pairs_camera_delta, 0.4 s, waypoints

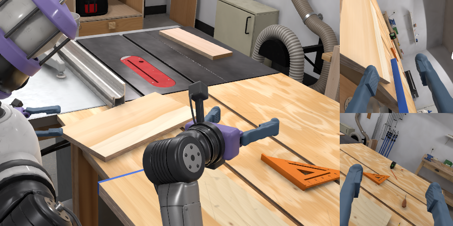R 128 15 929, 59 -26 77, 81 18 -56, 100. L -328 23 1531, 99 -7 15, 2 -86 -51, 60. Camera 784, 5 -90 -44

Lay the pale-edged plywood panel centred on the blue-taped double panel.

R: position x=+0 y=+0 z=+0 | L: position x=-12 y=-2 z=+14 rotation rx=-4.2 ry=-4.2 rz=+0.3
